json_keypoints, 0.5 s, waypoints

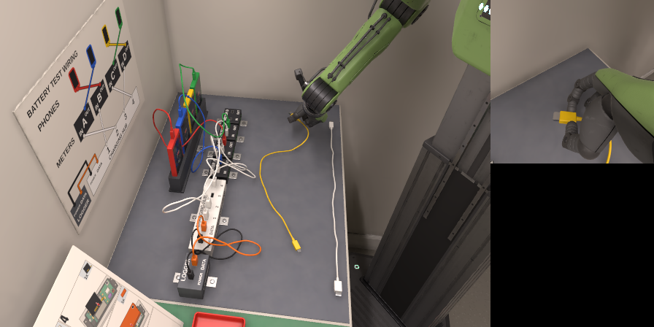R 90 -444 44, 33 -52 -79, -94 -7 -34, 4, tips 16 32 107, 25 57 109, 6 45 62, -10 44 55. Base. Camera 692 256 824, -36 -59 -73, -85 52 0
{"arm": {"points": [50.6, -381.8, 139.0, 101.0, -443.1, 48.1, 78.5, -444.7, 39.9], "thumb": [16.4, 32.1, 107.4], "index": [24.6, 57.1, 108.6], "middle": [6.5, 45.0, 62.0], "ring": [-10.3, 43.9, 55.2]}, "base": [0.0, 0.0, 0.000]}

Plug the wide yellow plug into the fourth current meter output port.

{"arm": {"points": [53.5, -370.0, 147.3, 119.9, -428.3, 65.5, 103.0, -429.2, 54.9], "thumb": [18.5, 40.6, 101.2], "index": [20.6, 48.0, 103.5], "middle": [6.5, 45.0, 61.9], "ring": [-10.3, 43.5, 55.6]}}
